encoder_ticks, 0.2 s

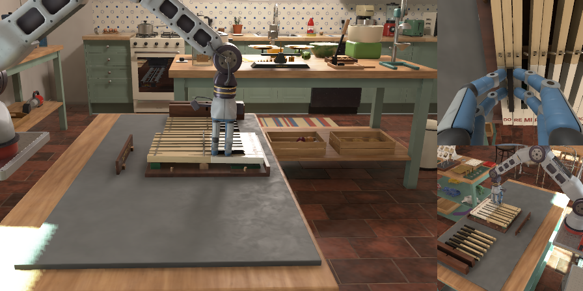R joints -1 46 84 0 53 -88, 918 12 895, -5 0 -100, 1 100 0, 10, tips 18 -13 147, 18 13 147, -18 14 146, -18 -12 147. Torso joints 409. Base. Camera 866 -1159 1286, 4 95 -31, 100 -4 1
2037,2572,2999,2051,2652,1043,10,18,-13,147,18,13,147,-18,14,146,-18,-12,147,409,0,0,2048

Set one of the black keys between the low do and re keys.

2037,2573,2998,2051,2653,1043,14,18,-15,147,18,16,147,-18,16,146,-18,-15,147,409,0,0,2048
